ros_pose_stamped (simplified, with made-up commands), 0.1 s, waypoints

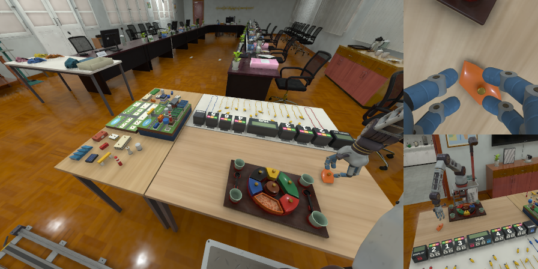R 769 -323 101, -1 1 -100, 89 45 -1, 26, tips 18 -21 146, 18 21 147, -18 21 146, -18 -21 146. Base. Head 15 42. Camera 245 212 674, 71 19 -67, 26 -97 0
pose: {position: {x: 0.7693, y: -0.3229, z: 0.1012}, orientation: {x: -0.524, y: -0.851, z: 0.000, w: 0.006}}
gripper: {position: 0.0263}
thumb: {thumb_x: 0.0184, thumb_y: -0.0213, thumb_z: 0.1463}
index: {index_x: 0.0184, index_y: 0.0210, index_z: 0.1467}
middle: {middle_x: -0.0184, middle_y: 0.0211, middle_z: 0.1465}
ring: {ring_x: -0.0184, ring_y: -0.0210, ring_z: 0.1464}
base: {forward: 0.0000, left: 0.0000, turn_left: 0.000}
head: {pan: 0.264, tilt: 0.740}

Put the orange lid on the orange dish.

pose: {position: {x: 0.8021, y: -0.3636, z: 0.0733}, orientation: {x: -0.658, y: -0.753, z: 0.000, w: 0.001}}
thumb: {thumb_x: 0.0184, thumb_y: -0.0211, thumb_z: 0.1462}
index: {index_x: 0.0184, index_y: 0.0210, index_z: 0.1466}
middle: {middle_x: -0.0184, middle_y: 0.0214, middle_z: 0.1466}
ring: {ring_x: -0.0184, ring_y: -0.0206, ring_z: 0.1466}
base: {forward: 0.0002, left: -0.0005, turn_left: 0.001}
head: {pan: 0.276, tilt: 0.724}
